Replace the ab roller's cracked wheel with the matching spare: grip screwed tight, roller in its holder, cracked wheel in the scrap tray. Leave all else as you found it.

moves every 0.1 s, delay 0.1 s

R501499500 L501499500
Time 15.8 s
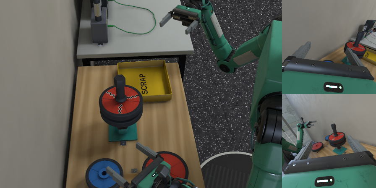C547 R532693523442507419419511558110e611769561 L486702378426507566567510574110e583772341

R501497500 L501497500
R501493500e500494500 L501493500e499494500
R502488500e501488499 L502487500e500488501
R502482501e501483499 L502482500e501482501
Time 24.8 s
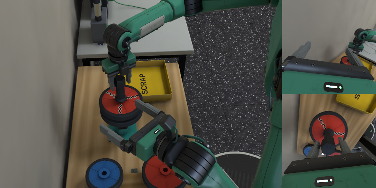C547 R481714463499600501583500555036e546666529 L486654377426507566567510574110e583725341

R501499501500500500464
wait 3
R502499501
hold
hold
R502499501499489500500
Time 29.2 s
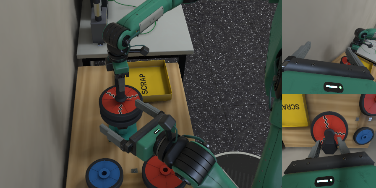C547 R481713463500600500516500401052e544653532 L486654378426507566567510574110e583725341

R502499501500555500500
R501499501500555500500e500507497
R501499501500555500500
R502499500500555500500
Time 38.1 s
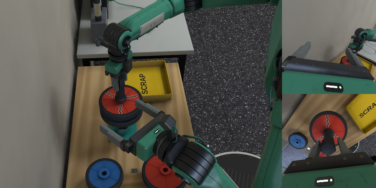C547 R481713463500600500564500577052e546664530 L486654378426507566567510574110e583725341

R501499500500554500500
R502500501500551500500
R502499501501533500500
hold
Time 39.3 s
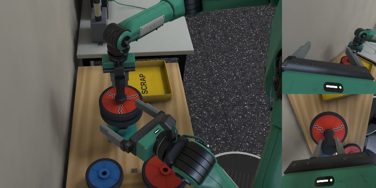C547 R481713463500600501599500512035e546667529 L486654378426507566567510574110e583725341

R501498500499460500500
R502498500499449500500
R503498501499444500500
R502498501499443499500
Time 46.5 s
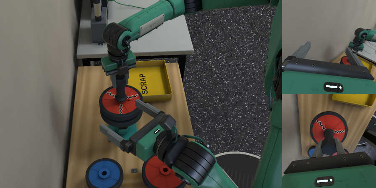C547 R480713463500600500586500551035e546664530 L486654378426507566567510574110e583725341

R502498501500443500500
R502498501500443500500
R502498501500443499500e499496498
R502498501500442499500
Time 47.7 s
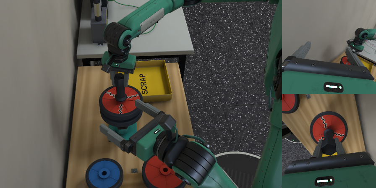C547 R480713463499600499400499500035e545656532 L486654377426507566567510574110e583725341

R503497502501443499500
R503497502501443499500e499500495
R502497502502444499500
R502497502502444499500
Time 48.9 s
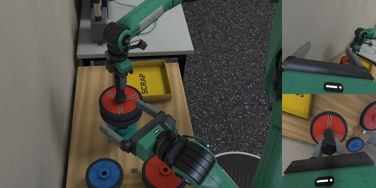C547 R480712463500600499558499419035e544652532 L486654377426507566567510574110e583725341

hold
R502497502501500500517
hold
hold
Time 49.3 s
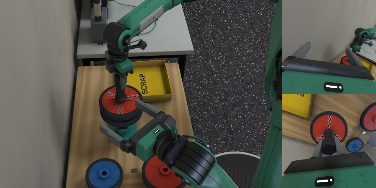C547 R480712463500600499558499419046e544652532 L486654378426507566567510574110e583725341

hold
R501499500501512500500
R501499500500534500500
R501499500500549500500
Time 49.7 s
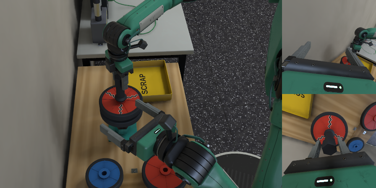C547 R481712463500600500547500412052e544652532 L486654378426507566567510574110e583725341

R502500501500554500500
R502500501500555501500
R502499501500555501500
R501499501500555500500e500507497
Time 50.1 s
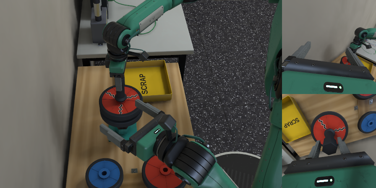C547 R481712463500600500471500404052e544653532 L486654378426507566567510574110e583725341

R501499501500555500500
R502500500500554500500
R502499500500555500500
R502499501500555500500
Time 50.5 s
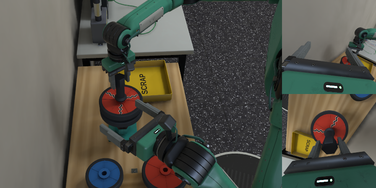C547 R481712463500600500411500455052e545655532 L486654377426507566567510574110e583725341

R501499501500555500500
R501499501500555501500
R502499500501555501500
R502499500500555500500e501508497
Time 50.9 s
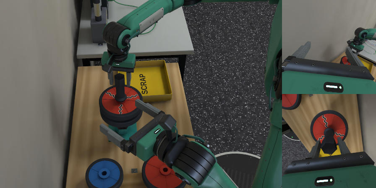C547 R480712463500600500406500534052e545657532 L486654378426507566567510574110e583725341

R501499500500554500500
R501499501500554500500
R501499501500555500500
R502500501500555500500
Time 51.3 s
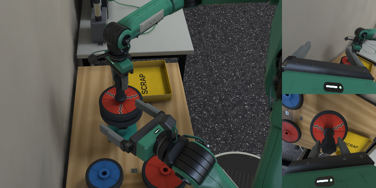C547 R480712463500600500450500587052e545659531 L486654378426507566567510574110e583725341

R502499501501555500500
R502499501501555501500
R501499500500555501500
R501499501500555500500e501509495
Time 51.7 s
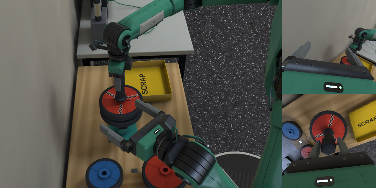C547 R481712463500600500537500593052e546662531 L486654377426507566567510574110e583725341

R501499501500555500500
R502500501500555500500
R502499501500555500500
R502499501500542500500
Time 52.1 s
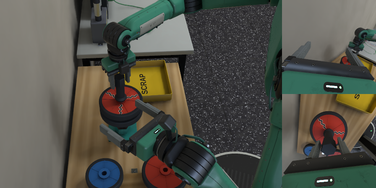C547 R480712463500600500589500546052e546664530 L486654378426507566567510574110e583725341

R501499500501522500500
hold
hold
R502499501500499501460
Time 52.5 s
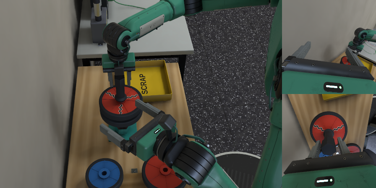C547 R480713463500600501600499509052e546666529 L486654377426507566567510574110e583725341

R502499501500499501460
R502499501499500500460
R502499501499500500490
R502499501500490500490
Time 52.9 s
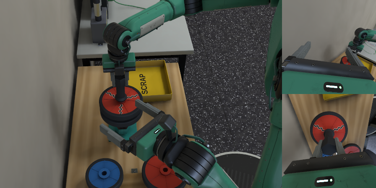C547 R480713464500600500600500509035e546666530 L486654378426507566567510574110e583725341

R502499500500471500490
R501499501500455499500
R502498501499447499500
R502498501499444499500
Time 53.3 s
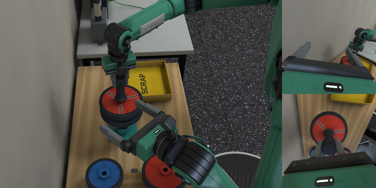C547 R480713463500600501585500553035e546663530 L486654377426507566567510574110e583725341

R502498500500443499500
R503498500500443499500e499496498
R503498501500443499500
R503498501500443499500
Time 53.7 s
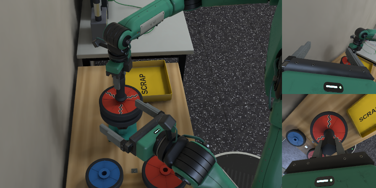C547 R480712463499600500527500596035e545661531 L486654377426507566567510574110e583725341

R503498501500443498500
R503498501501443498500
R503498501501443498500
R503498502501443498500
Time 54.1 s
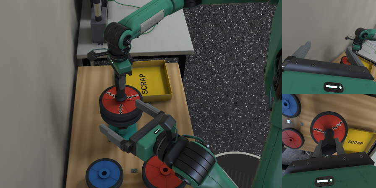C547 R480712463498600499439500579035e545658532 L486654377426507566567510574110e583725341

R503498502501443498500
R503498502501443499500
R502498502501443499500
R502497502502443499500
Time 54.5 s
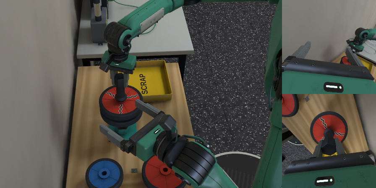C547 R480712463499600498400499507035e545656533 L486654377426507566567509574110e583725341

R502497502502443499500e498498493
R502497502502443499500
R502497502502443500500
R502497502502443500500
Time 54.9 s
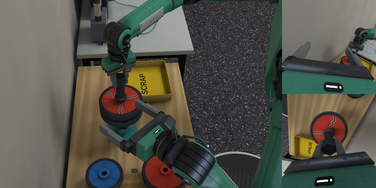C547 R480712463500600498428499430035e545655532 L486655377426507566567509574110e583725341

R502497502501443500500
R502497502501443500500
R501497502501443500500
R501496501501455500500
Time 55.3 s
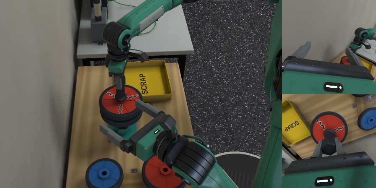C547 R481712463500600499504499400035e544653532 L486654377426507566567510574110e583725341

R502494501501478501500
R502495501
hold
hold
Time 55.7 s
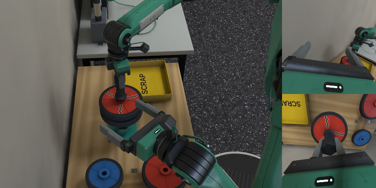C547 R481711463500600500533500406035e544651532 L486654377426507566567510574110e583725341

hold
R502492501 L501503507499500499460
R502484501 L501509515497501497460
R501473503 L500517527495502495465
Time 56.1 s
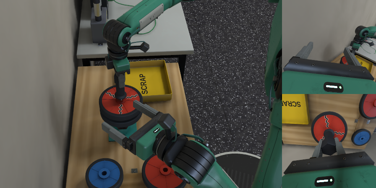C547 R481709463500600500533500405035e544651532 L486656379426509566567509574086e583725341

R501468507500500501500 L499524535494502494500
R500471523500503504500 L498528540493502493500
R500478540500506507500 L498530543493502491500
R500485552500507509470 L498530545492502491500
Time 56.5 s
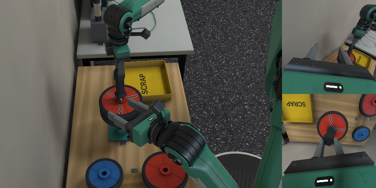C547 R480696472494600501529502404025e546644542 L484669396430524567571509570062e582725341

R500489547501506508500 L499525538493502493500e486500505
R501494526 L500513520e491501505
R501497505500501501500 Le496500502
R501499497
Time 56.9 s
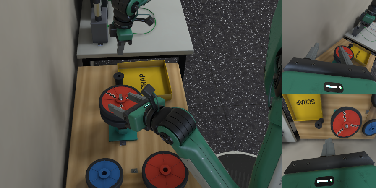C547 R480694485487599501523504403000e550642552 L483676407433533566572509569062e579725342

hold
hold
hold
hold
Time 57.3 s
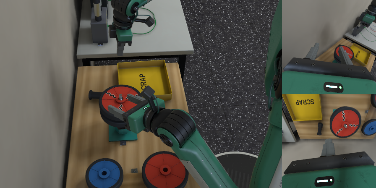C547 R480694484487599502523504403000e550642552 L483676406433533567572509568062e578725342

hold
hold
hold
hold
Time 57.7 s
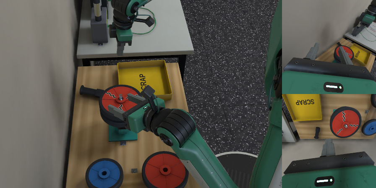C547 R480694484487599502523505403000e550642552 L483676406433533567572509568062e578725342

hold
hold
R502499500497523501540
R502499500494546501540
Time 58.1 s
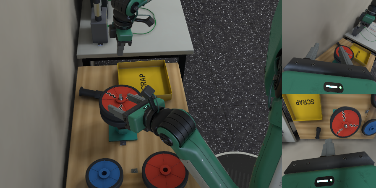C547 R480694484487599502511503401009e550642552 L483676406433533567572509568062e578725342

R501499501493555501540
R501499501493556501524
R501499501493556501500
R502499500493557501500
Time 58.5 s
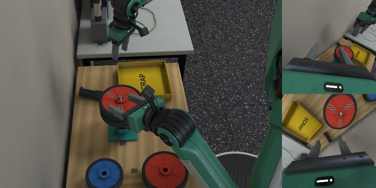C547 R480694484487599502435493424055e550644552 L483676406433533567572509568062e578725342

R502499500493557501500
R502499501493556502500
R501499501493556502500
R501499501493556501500
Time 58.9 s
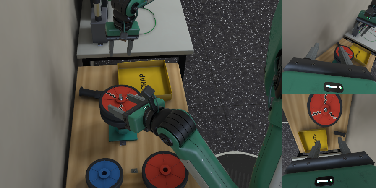C547 R480694484487599502401487498055e550646552 L483676406433533567572509568062e578725342

R502499501493556501500
R501500501493553502500
R498503504494536503500
R494509509496517503500
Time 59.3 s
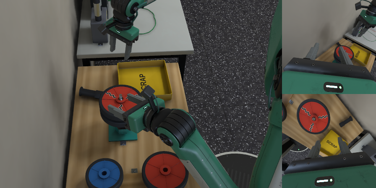C547 R479695485486599502424488564055e551649552 L483676406433533567572509568062e578725342

R489517516496510505500
R484523520494511508500
R480527523493513509500
R479528525493514509500
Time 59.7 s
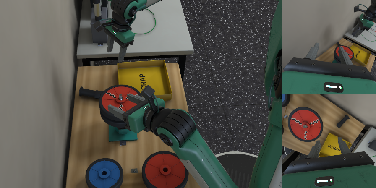C547 R474702491478598498435487575055e553653556 L483676406433533567572509568062e578725342

R479529524494514510500
R479530523494514510500
R480531521493514510500
R480531519493514510500
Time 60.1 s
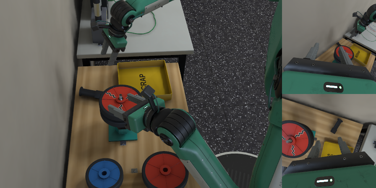C547 R463717502463593494457488589055e558664561 L483676406433533567572509569062e579725342

R480532517493514510500
R480533515493514510500
R481534513493514510500
R481534511493514510500
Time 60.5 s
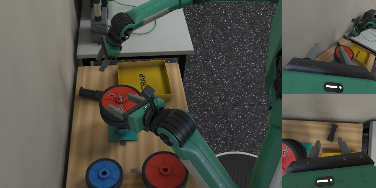C547 R454732509449586494478493597055e561675560 L483676406433533567572509569062e579725342

R482535509493514510500
R482537506493515510500
R482537504494515510500
R482537503494514510500
